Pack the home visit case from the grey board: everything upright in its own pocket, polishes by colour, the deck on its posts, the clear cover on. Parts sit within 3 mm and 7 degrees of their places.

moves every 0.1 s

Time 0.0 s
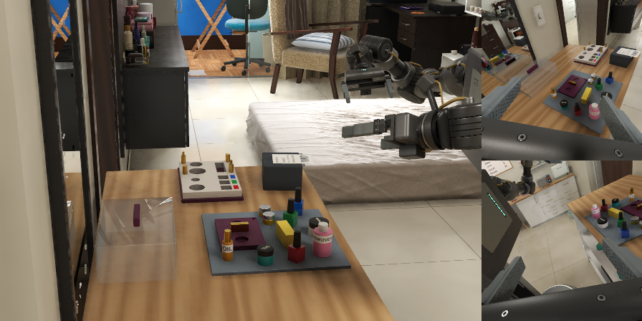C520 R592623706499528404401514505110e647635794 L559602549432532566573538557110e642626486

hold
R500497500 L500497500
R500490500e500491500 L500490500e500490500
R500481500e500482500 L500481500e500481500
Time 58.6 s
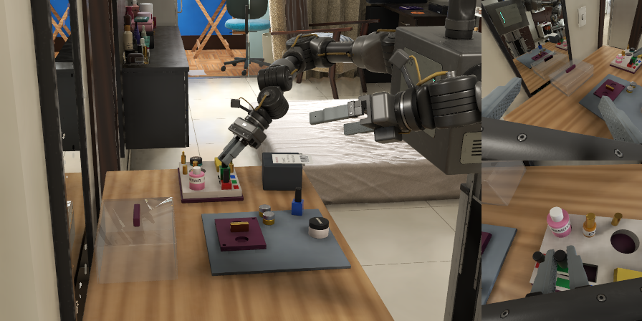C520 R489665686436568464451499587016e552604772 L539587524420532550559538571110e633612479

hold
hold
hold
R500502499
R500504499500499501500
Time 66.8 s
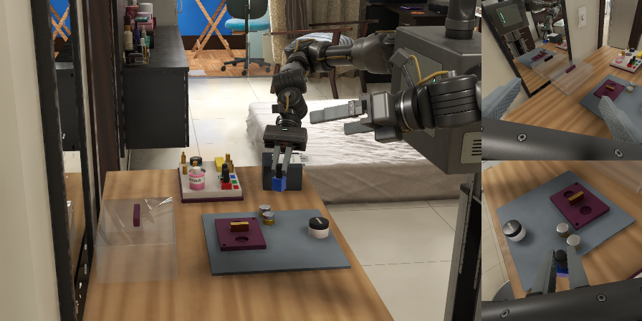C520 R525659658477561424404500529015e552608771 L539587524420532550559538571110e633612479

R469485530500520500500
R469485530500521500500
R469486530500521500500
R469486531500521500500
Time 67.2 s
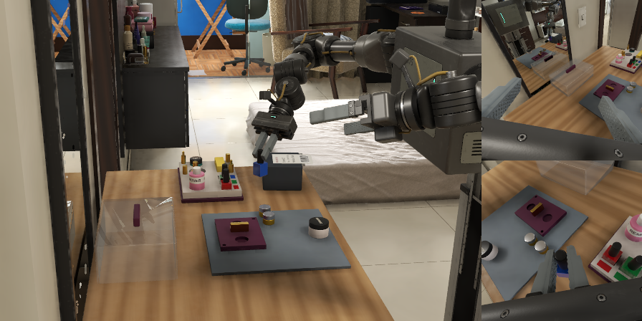C520 R513653670457561434417501555015e557603777 L539587524420532550559538571110e633612479

R469486532500521501500e507485506
R469488532500521501500e505487504
R470489532501521500500
R470491532501521500500
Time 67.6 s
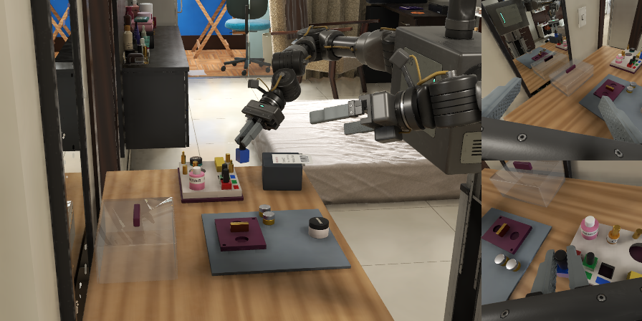C520 R500648682440561449436500576015e560598779 L539587524420532550559538571110e633612479

R471496531500520500500
R473508529500519500500
R477521526500517500500
R485533517500511500500
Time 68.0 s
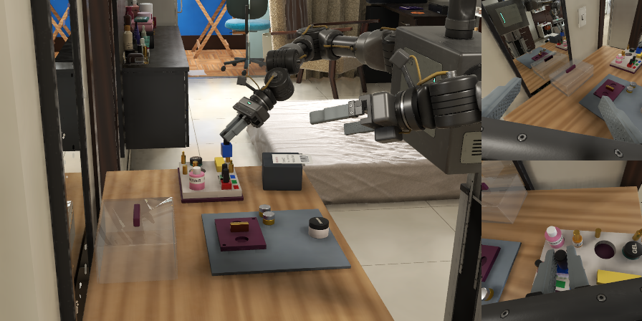C520 R489651694429561466458501591015e559599778 L539587524420532550559538571110e633612479

R494539507
R500533501
R501523500
R501511500
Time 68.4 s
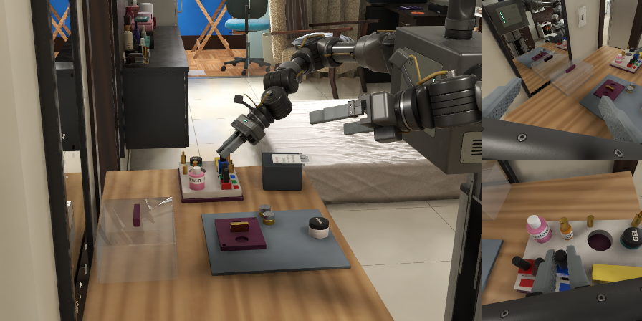C520 R488664696427561469461501592015e560606778 L539587524420532550559538571110e633612479

hold
hold
hold
R500501500501500500500
R500503499
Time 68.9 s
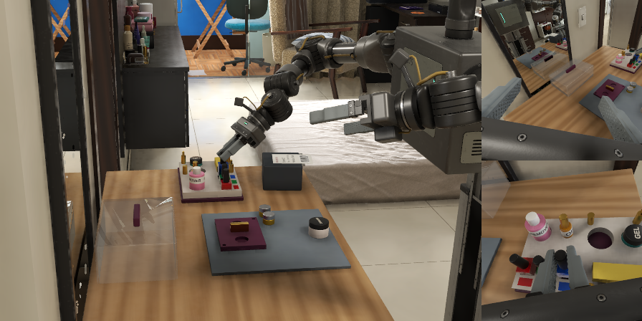C520 R488665696427561469461500592015e560607778 L539587524420532550559538571110e633612479

R500506499
R501507500
R501508500
R501510500
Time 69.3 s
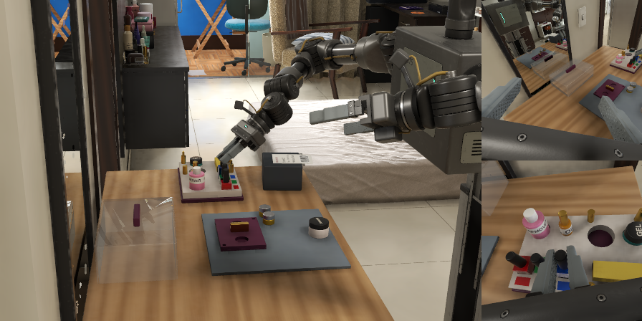C520 R488667696427562470461500592015e560608777 L539587524420532550559538571110e633612479

R500510500
R500509500
R500506500
hold
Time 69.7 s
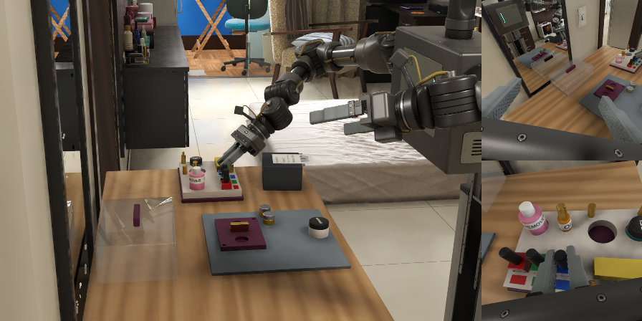C520 R488671696427561470461500592015e560610777 L539587524420532550559538571110e633612479

hold
hold
R500501500500500500510
R500501500500500500507
hold
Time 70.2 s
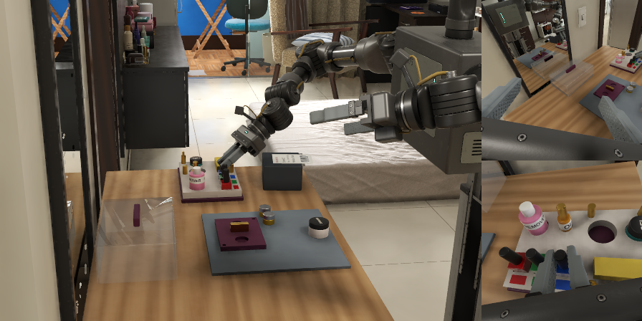C520 R488671696427561470461500592024e560610777 L539587524420532550559538571110e633612479

hold
hold
hold
R500486500
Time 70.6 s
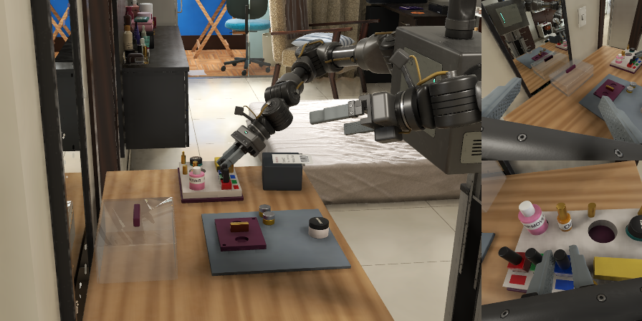C520 R488671696427561470461500592022e560610777 L539587524420532550559538571110e633612479

R501471499500499500500e497480503
R503461495500497500500e496476503
R509463489500494499500
R517472478500489499500
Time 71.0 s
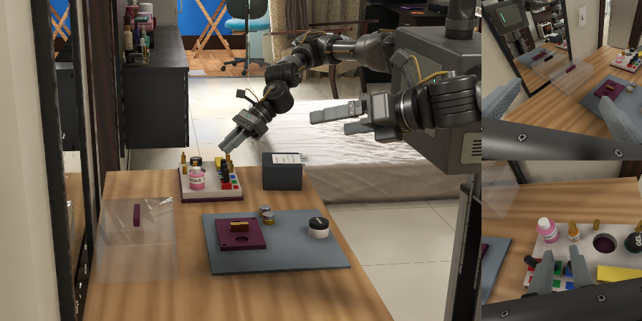C520 R490657693429561465456500590022e559603778 L539587524420532550559538571110e633612479

R525483467500484500500
R531493460500480500500
R532498459500479500540
R532502459500480500500
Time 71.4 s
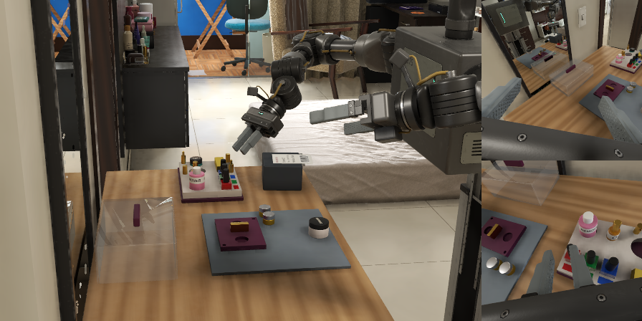C520 R502654678440562448434500575022e557602776 L539587524420532550559538571110e633612479

R533504459500480500500
R533504459500480500500e485507488
R533504460499479500500e485506486
R532504461499479500500
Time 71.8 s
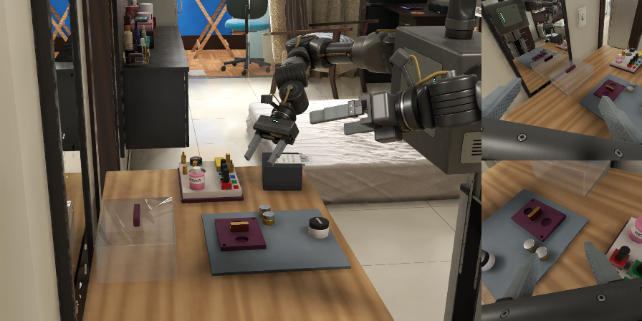C520 R515656661457561434416499554062e551605771 L539587524420532550559538571110e633612479

R533505462500480500500
R533504461500480500500
R533504461500480499500
R533504462500479499500
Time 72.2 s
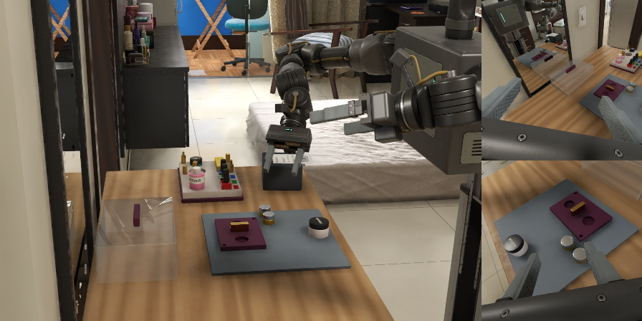C520 R528657646477561425404500529062e543609763 L539587524420532550559538571110e633612479

R533504463500480500500
R533504463500480500500e476507467
R533504463500480500500e476506464
R529504467500482500500e479505466
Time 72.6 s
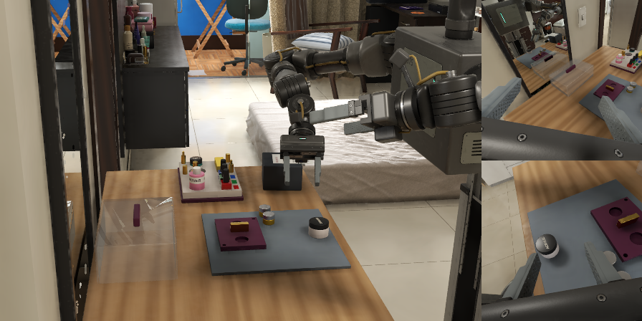C520 R541659631498562421400500502062e534612750 L539587524420532550559538571110e633612479

R525504473500485500500
R518502481500489500500
R512501488500493500500
R506500494
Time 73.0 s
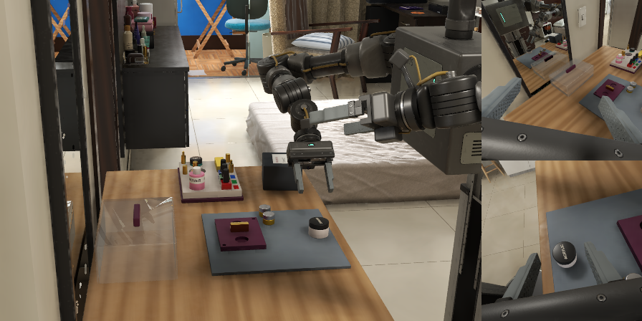C520 R548660624509562422401500488062e529614740 L539587524420532550559538571110e633612479

R502500498500499500500
hold
hold
hold
R501510492
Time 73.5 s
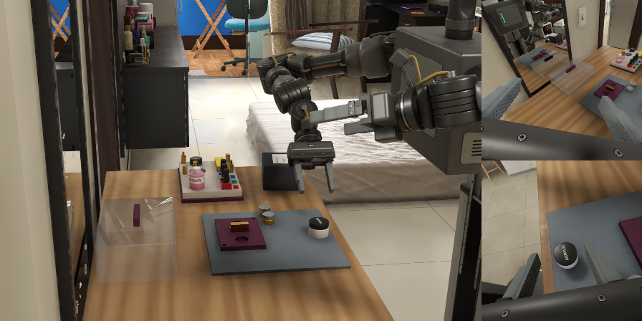C520 R548660624509562422401500488062e528614739 L539587524420532550559538571110e633612479

R502520484
R503529479
R502531481
R501529487
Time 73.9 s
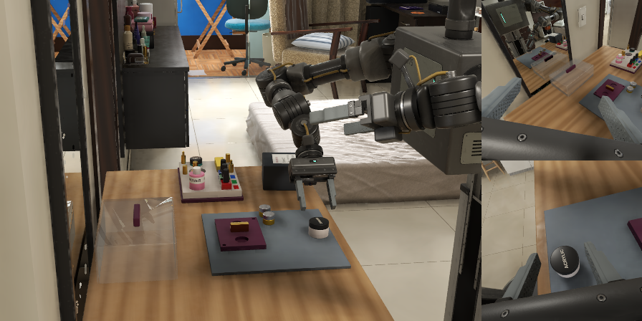C520 R549670617510562422401500488062e528623732 L539587524420532550559538571110e633612479

R501524493
R501517497
R501510498
R500504499
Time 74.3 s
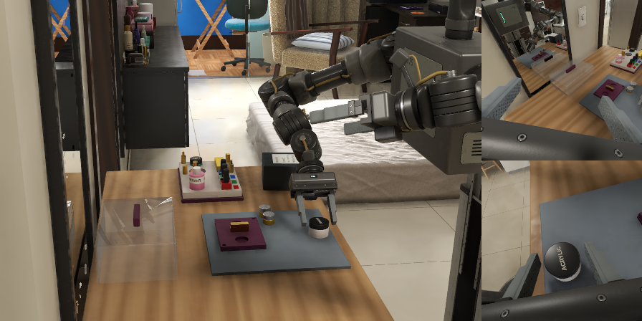C520 R549678615509562422401500488062e530630730 L539587524420532550559538571110e633612479

hold
hold
R500500501500500500479
hold
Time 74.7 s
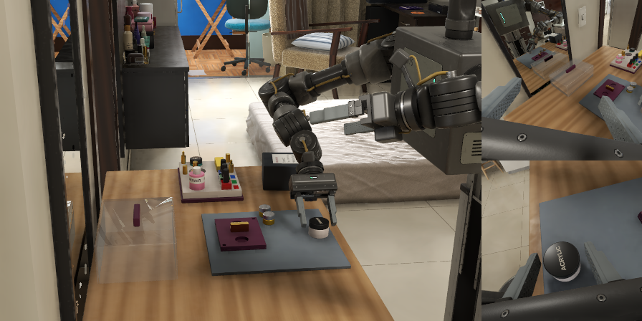C520 R549678615509562422401500488057e531630730 L539587524420532550559538571110e633612479

R500500500
hold
hold
hold
R496486505500501500493e496487505
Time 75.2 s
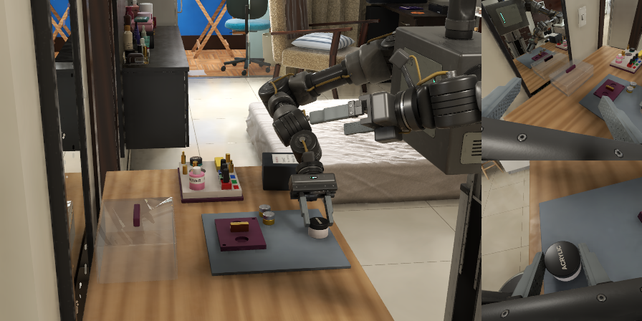C520 R549678615509562422401500488046e531630730 L539587524420532550559538571110e633612479

R490473512500502500504e493474513
R479468525500504500500
R470474535500505499500
R464480542499506499500
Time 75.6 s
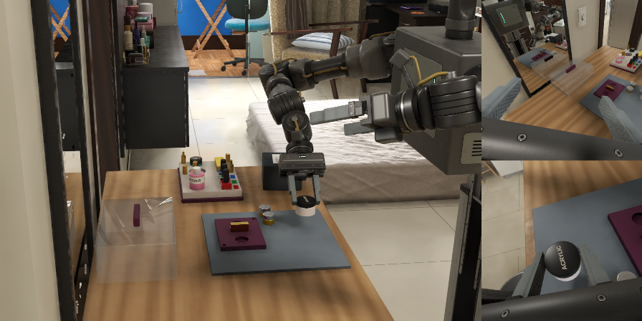C520 R540667625505562422400500493046e530619740 L539587524420532550559538571110e633612479

R462485545499507500500
R460488546500508500500
R461490545500508500500
R461490545500507500500e522480534
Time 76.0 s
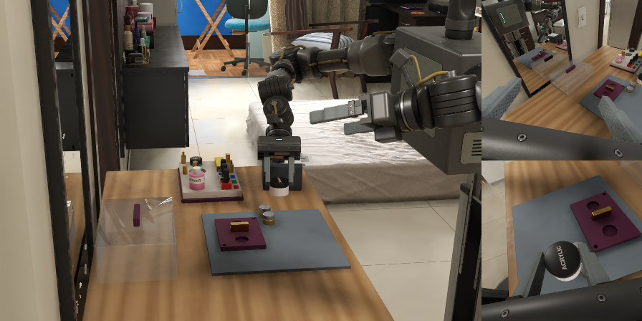C520 R525662643497561421400500504046e538612757 L539587524420532550559538571110e633612479

R461490545500507501500
R460490546500508501500
R461491546500508500500
R462491545500507500500
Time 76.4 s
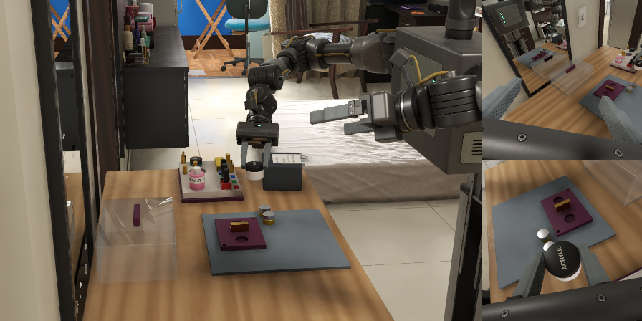C520 R509658661489561422401500514046e547605768 L539587524420532550559538571110e633612479

R462490545501507500500
R461490546501508500500
R461490545500508500500
R461491545500508500500
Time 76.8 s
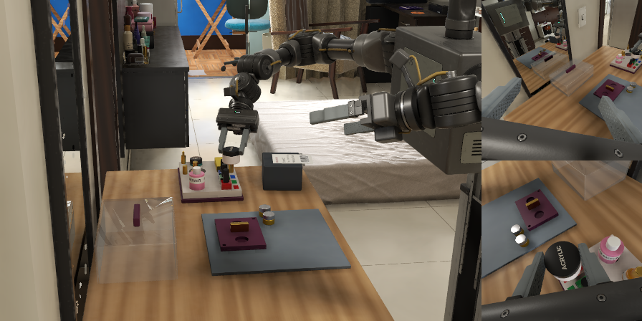C520 R493654679481561423403500524046e553601774 L539587524420532550559538571110e633612479

R461492545500507500500
R461496546500508500500e502493503
R461501545500508501500e499494501
R465515542501507501500
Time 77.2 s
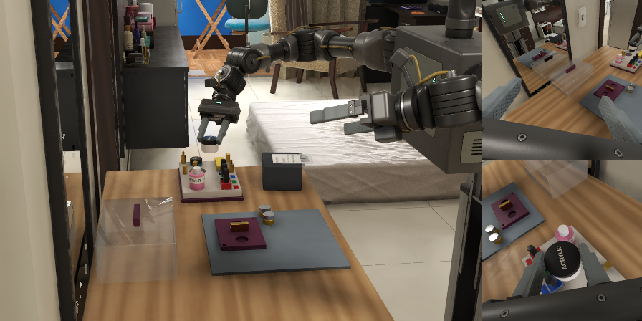C520 R480653695474561425406500533046e554598775 L539587524420532550559538571110e633612479

R469527537501506500500
R478536526500504500500
R487538515500503500500
R495531505
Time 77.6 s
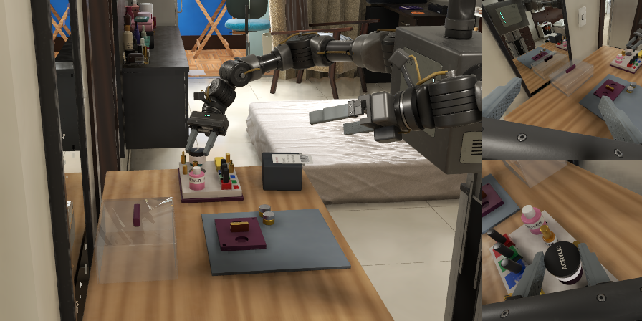C520 R470667707470561427408500538046e552603772 L539587524420532550559538571110e633612479

R499521501
R501510500
hold
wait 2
R500502499
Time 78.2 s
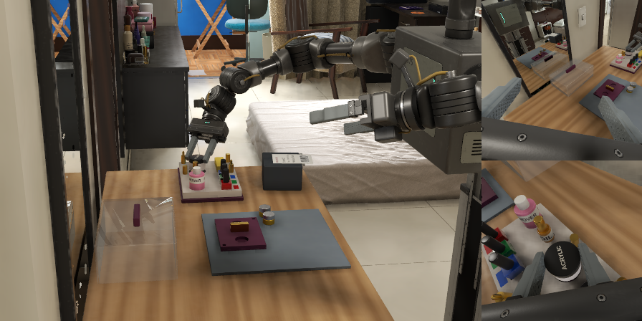C520 R470671707469562427408500539046e551605771 L539587524420532550559538571110e633612479

R500504499
R500506499
R500506500
R501508500
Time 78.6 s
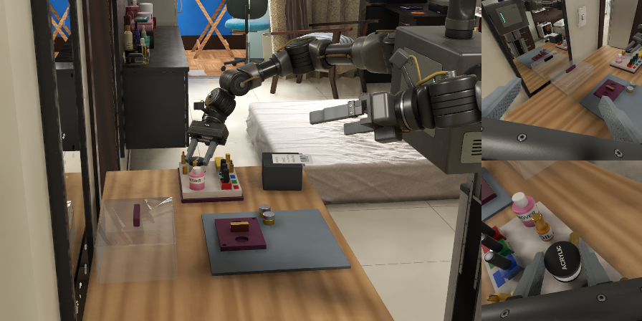C520 R470673706469562427408500539046e551607771 L539587524420532550559538571110e633612479

R501509501
R500511500
R499509500
R500506500
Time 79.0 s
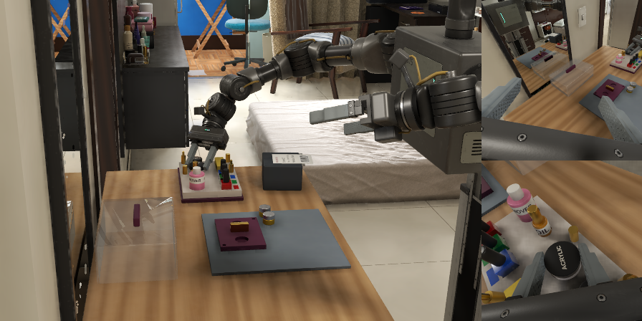C520 R470677707469562427408500539046e550608770 L539587524420532550559538571110e633612479

hold
hold
hold
R501501500500500500510
R501501500500500500508
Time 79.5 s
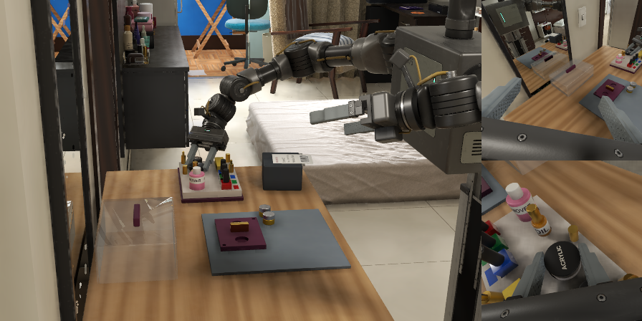C520 R470677707469561427408500539046e550609770 L539587524420532550559538571110e633612479

hold
hold
hold
hold
R501484497
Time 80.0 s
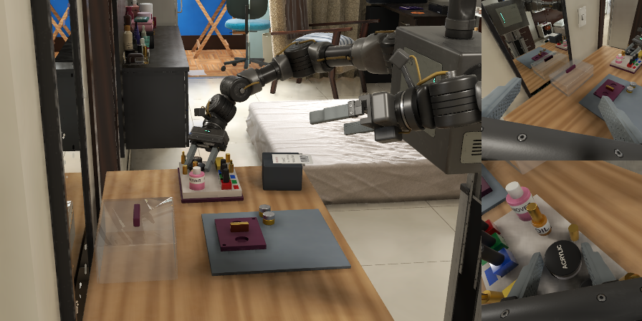C520 R470677707469561427408500539054e550609770 L539587524420532550559538571110e633612479

R503467492500499500500
R507457479500496500500
R513459466499493500500
R517470453499491500500
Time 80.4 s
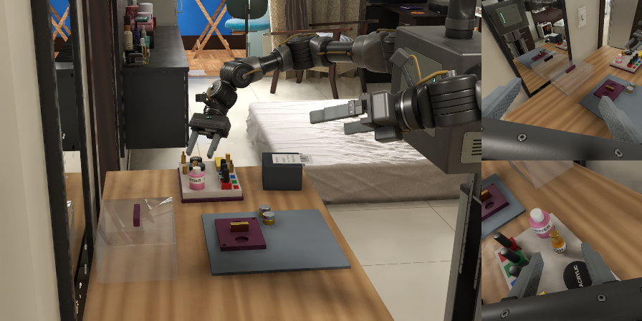C520 R473663699472561426406500535054e551603772 L539587524420532550559538571110e633612479

R519481446499489500505
R521492442499488500500
R521498443499489500500
R522501442499489500500e478503478
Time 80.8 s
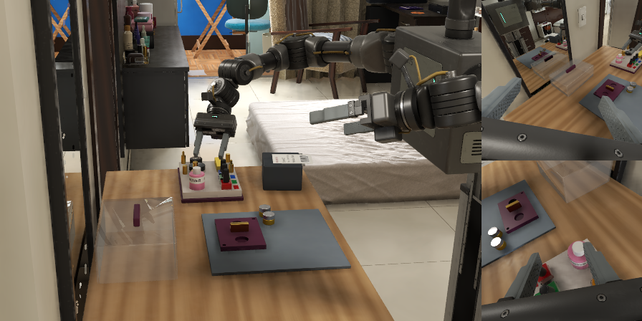C520 R481658677484560422402500520059e545603766 L539587524420532550559538571110e633612479

R521501443498489500500
R522502443498488500500
R522502443499489500500
R522502442499489500500
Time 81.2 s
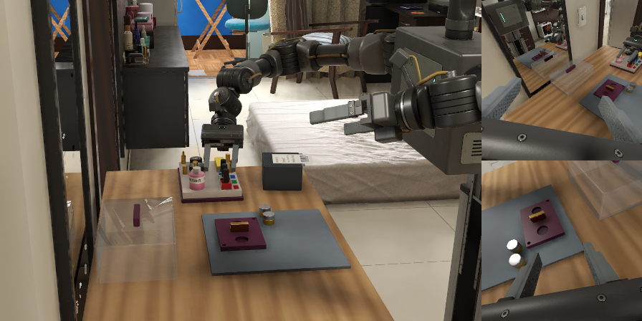C520 R490659654496559419400500505059e536605755 L539587524420532550559538571110e633612479

R521501444499489500500
R519501449499490500500
R516501457499491500500
R512501470499494500500
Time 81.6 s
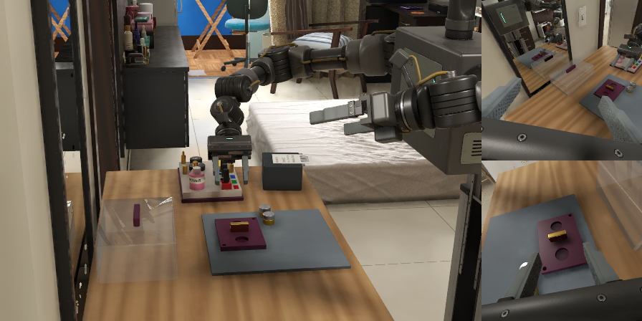C520 R497660634507558419400500491059e528608742 L539587524420532550559538571110e633612479

R509501480499496500500
R504500491
R501500497500499500500
hold
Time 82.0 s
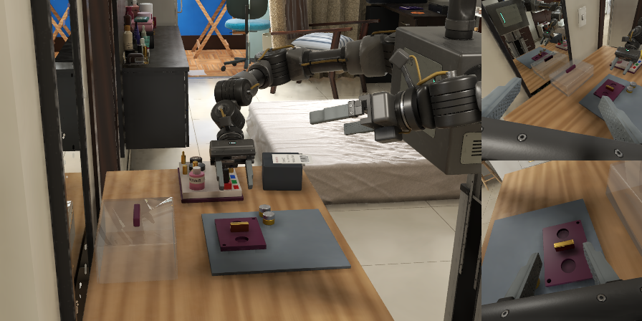C520 R499660628511557419401500487059e526609738 L539587524420532550559538571110e633612479

hold
hold
R502508487
R504518473
